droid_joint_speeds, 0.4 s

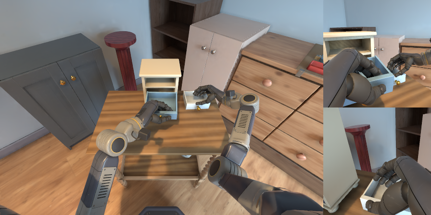R joints 3 38 29 65 49 -78 -26, 637 -183 835, 12 75 -65, 96 8 27, 42, tips 14 18 125, 21 75 125, 4 75 125, -12 76 122, -28 77 110. L joints -18 2 1 119 31 -47 12, 462 -27 919, 30 -73 -62, -86 7 -50, 6, tips 16 -35 124, 21 -58 127, 4 -54 126, -13 -50 122, -27 -50 109. Torso joints 489. Base. Head 0 48. Camera 112 -1 1349, 67 0 -74, 0 -100 0

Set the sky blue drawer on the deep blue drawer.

[0.00, 0.00, 0.00, 0.00, 0.00, 0.00, 0.00, 0.56, 0.000, 0.000, 0.000, 0.000, 0.000, 0.000, 0.000, 0.000, 0.000, 0.000, 0.000, 0.000, 0.000, 0.000, 0.000, -0.04, 0.01, -0.03, -0.02, -0.21, 0.07, 0.15, 1.00, 0.000, 0.000, 0.000, 0.000, 0.000, 0.000, 0.000, 0.000, 0.000, 0.000, 0.000, 0.000, 0.000, 0.000, 0.000, 0.000, 0.000, 0.000, 0.000, 0.00, 0.00]
